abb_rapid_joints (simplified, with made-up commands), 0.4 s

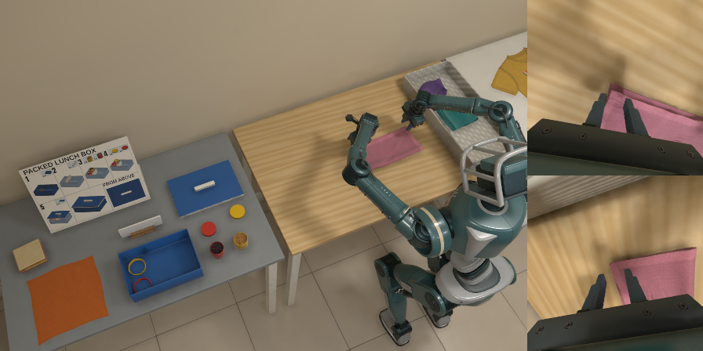R joints 104 14 -121 63 -72 66 -47, 612 -108 850, 17 0 -99, -99 -1 -17, 33. L joints 100 24 -112 71 -83 71 -125, 597 155 849, 16 1 -99, 17 -99 1, 31. Torso joints 299. Base. Camera -409 993 2601, 49 -19 -85, -38 -93 -1
T_ROB_R: MoveAbsJ [103.6,14.1,-120.6,63.3,-71.8,65.7,-46.5], v10, fine, tool0;
T_ROB_R: g_MoveTo 33.1;
T_ROB_L: MoveAbsJ [100.1,24.2,-111.5,71.1,-82.6,70.9,-125.0], v10, fine, tool0;
T_ROB_L: g_MoveTo 31.3;
Set_torso [299.1];
Set_base [0.0,0.0,0.0];

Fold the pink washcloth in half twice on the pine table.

T_ROB_R: MoveAbsJ [111.2,19.9,-120.9,78.8,-69.8,68.7,-39.6], v200, fine, tool0;
T_ROB_R: g_MoveTo 37.1;
T_ROB_L: MoveAbsJ [107.5,26.8,-114.1,82.7,-78.0,76.3,-86.5], v200, fine, tool0;
T_ROB_L: g_MoveTo 36.3;
Set_base [0.0,-0.1,0.0];
